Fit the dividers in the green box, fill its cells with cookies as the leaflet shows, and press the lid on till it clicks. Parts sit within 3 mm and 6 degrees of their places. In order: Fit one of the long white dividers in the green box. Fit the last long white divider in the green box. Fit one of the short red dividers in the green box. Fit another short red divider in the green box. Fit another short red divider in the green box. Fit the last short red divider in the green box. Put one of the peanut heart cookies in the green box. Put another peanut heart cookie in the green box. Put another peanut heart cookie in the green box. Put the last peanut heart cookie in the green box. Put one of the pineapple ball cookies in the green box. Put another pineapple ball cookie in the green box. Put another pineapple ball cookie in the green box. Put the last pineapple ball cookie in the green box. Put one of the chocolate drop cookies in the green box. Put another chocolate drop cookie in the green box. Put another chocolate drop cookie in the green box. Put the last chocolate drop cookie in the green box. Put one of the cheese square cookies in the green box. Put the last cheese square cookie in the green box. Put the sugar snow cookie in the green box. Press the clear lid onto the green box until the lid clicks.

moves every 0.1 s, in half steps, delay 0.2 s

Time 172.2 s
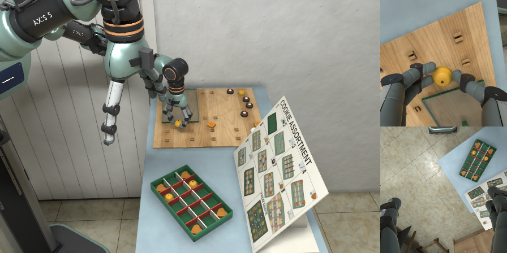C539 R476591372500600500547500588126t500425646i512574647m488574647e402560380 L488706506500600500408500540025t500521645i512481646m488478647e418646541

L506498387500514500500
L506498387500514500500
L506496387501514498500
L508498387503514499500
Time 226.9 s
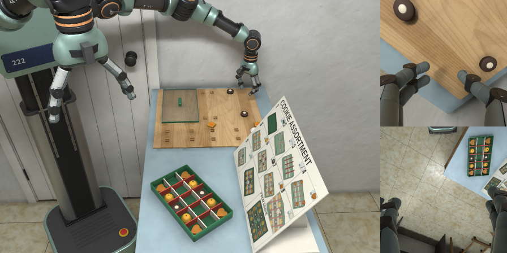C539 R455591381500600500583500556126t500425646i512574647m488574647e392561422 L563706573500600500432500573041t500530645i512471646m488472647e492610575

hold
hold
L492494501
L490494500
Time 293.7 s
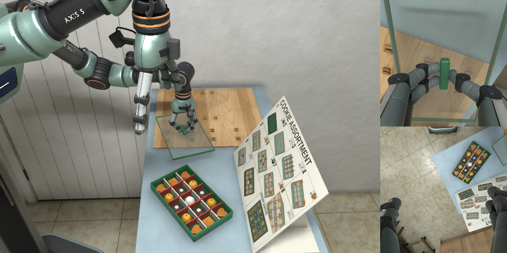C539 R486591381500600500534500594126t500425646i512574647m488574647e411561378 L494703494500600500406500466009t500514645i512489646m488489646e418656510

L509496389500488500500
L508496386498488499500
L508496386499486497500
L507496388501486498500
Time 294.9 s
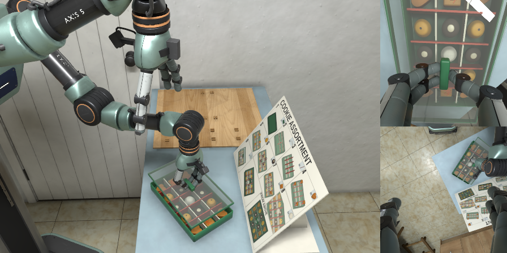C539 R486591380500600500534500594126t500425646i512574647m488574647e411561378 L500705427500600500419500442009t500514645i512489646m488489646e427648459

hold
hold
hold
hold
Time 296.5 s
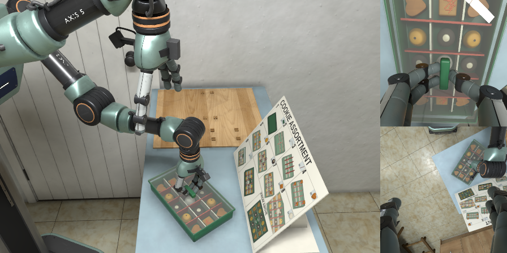C539 R486591381500600500534500594126t500425646i512574647m488574647e411561378 L501707426500600500419500441009t500514645i512489646m488489646e427648459

L497504501
L498504499
L498506499
L498506499
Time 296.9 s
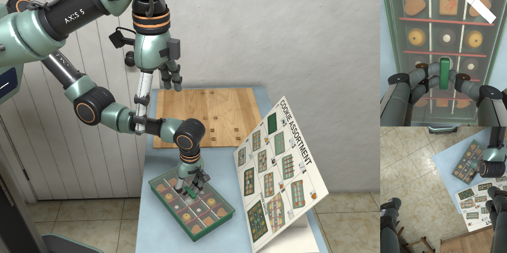C539 R486591381500600500534500594126t500425646i512574647m488574647e411561378 L500709426500600500419500442009t500514645i512488646m488488646e427648459

L496506500
L497506501
L496510500
L497514501
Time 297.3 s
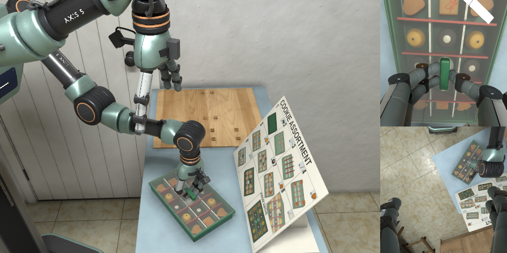C539 R486591381500600500534500594126t500425646i512574647m488574647e411561378 L501710426500600500419500442009t500514645i512488646m488489646e427647459

L497518501
L497520501
L496524500
L496526500
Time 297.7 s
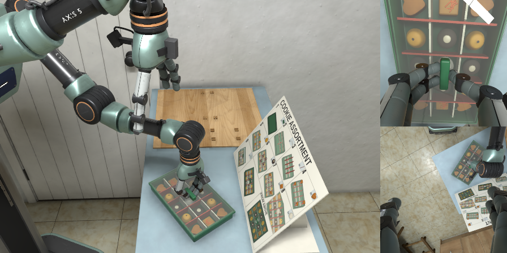C539 R485591381500600500534500594126t500425646i512574647m488574647e411561378 L501710426501600500419500442009t500514645i512488646m488489646e428647459

L497522501
L497518501
L500500500
hold
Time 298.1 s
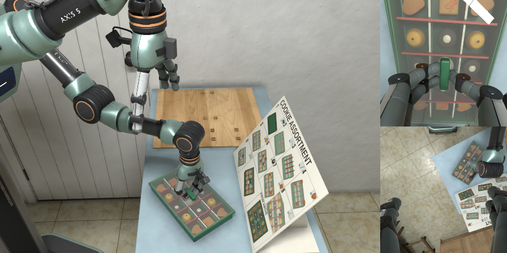C539 R485591381500600500534500594126t500425646i512574647m488574647e411561378 L501710426501600500419500442008t500514645i512489646m488489646e428647459

hold
hold
hold
hold
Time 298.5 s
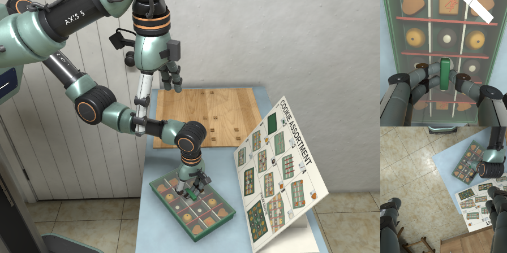C539 R486592380500600500534500594126t500425646i512574647m488574647e411561378 L501710426500600500419500442009t500514645i512489646m488489646e428647459

L493502501t500491497i500506498m500507498
Lt500499500i500501500m500501500
Lt500501500i500499500m500499500
Lt500503500i500498500m500497500
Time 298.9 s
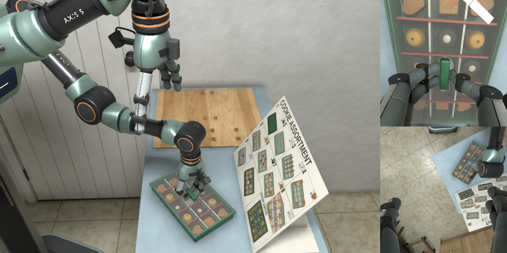C539 R486591381500600500534500594126t500425646i512574647m488574647e411561378 L501710426500600500419500442009t500515645i512488647m488489646e428647459

Lt500504500i500496500m500496500
Lt500508500i500491500m500491500
Lt500511500i500489500m500488500
Lt500511500i500488500m500488500
Lt500509500i500490500m500490500
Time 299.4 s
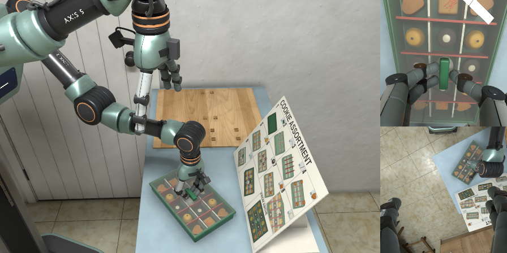C539 R486591381500600500534500594126t500425646i512574647m488574647e411561378 L501710426500600500419500442019t500519645i512483646m488483646e428647459

Lt500506501
L496490503t500501501i500498501m500498501
L496470503t500492499i500506500m500506500
L497448501t500485496i500512498m500512498
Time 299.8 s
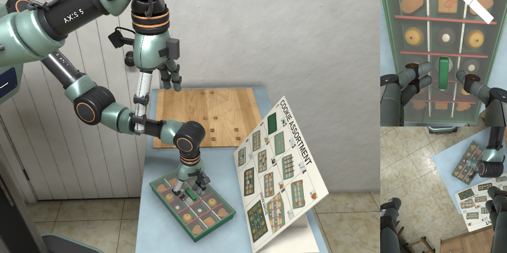C539 R486591381500600500534500594126t500425646i512574647m488574647e411561378 L501710426500600500419500441038t500529645i512474646m488474646e427648459

L498434499t500484495i500513497m500513497
L497428501t500502501i500499500m500499500
L498426504t500508503i500494502m500494502
L498428508
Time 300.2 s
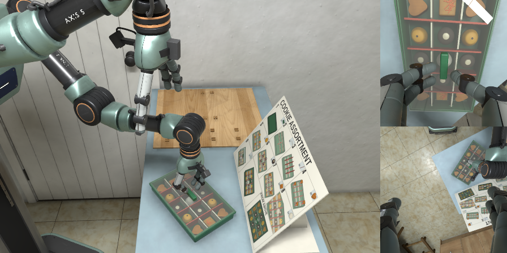C539 R486591381500600500534500594126t500425646i512574647m488574647e411561378 L501700426500600500419500442013t500515642i512484644m488484644e427647458

L501428512
L506432525
L514440544
L518456560
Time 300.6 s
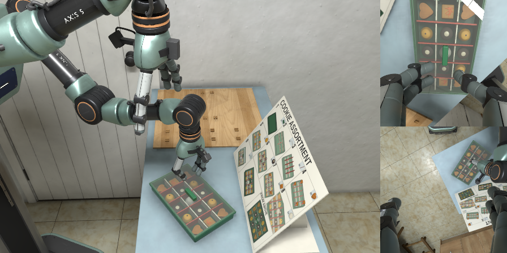C539 R486591381500600500534500594126t500425646i512574647m488574647e411561378 L501685428500600499419500442029t500524645i512478646m488478646e430645459

L518476560
L513492546
L504498524
hold
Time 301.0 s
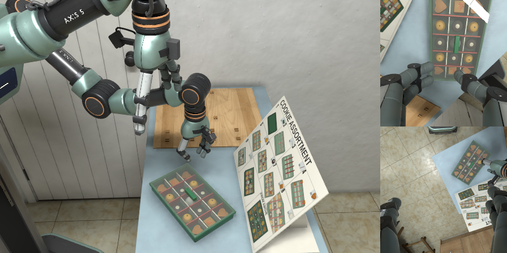C539 R486591381500600500534500594126t500425646i512574647m488574647e411561378 L505678439500600500419500441030t500524645i512477647m488477646e434644466

L496498498
hold
hold
hold
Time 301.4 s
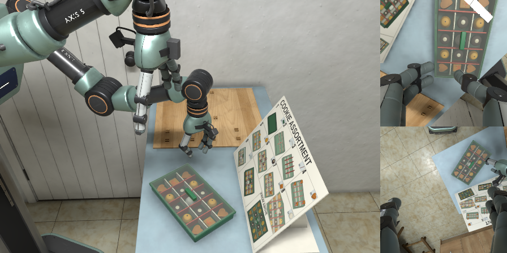C539 R486591381500600500534500594126t500425646i512574647m488574647e411561378 L506678441500600500419500442030t500524645i512477647m488477646e434644467

hold
hold
hold
hold
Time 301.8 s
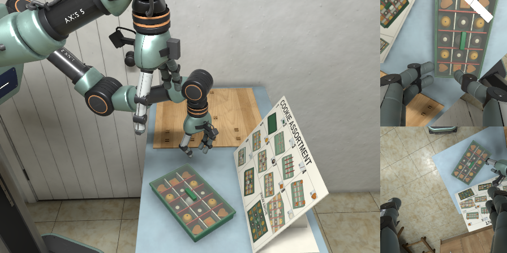C539 R486591381500600500534500594126t500425646i512574647m488574647e411561378 L506678441500600500419500441030t500524645i512477647m488477646e434644467

hold
hold
hold
hold
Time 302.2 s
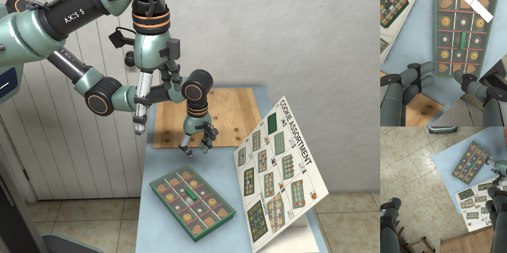C539 R486591381500600500534500594126t500425646i512574647m488574647e411561378 L506678441500600500419500442030t500524645i512477647m488477646e434644467

hold
hold
hold
hold
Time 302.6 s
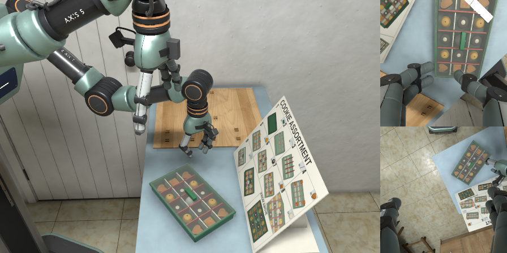C539 R486591381500600500534500594126t500425646i512574647m488574647e411561378 L506678441500600500419500442030t500524645i512477647m488477646e434644467

done
